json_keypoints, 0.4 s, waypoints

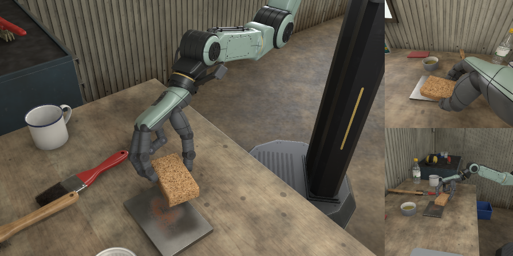R 413 713 72, -25 49 -83, 84 54 7, 57, tips 20 17 149, 30 93 150, 8 92 150, -14 51 67. Camera 288 1220 610, 11 -76 -64, -99 -15 0
{"arm": {"points": [442.5, 654.0, 172.6, 380.5, 692.2, 69.8, 445.0, 733.8, 75.1], "thumb": [19.8, 16.5, 148.8], "index": [30.4, 92.8, 149.9], "middle": [8.5, 92.5, 150.0], "ring": [-14.2, 51.4, 67.2]}}

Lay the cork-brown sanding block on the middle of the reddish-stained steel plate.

{"arm": {"points": [456.2, 703.0, 149.3, 394.0, 736.9, 47.5, 440.2, 778.4, 52.1], "thumb": [20.6, 32.3, 146.9], "index": [29.7, 84.5, 148.8], "middle": [8.3, 84.2, 148.5], "ring": [-13.8, 51.0, 67.4]}}
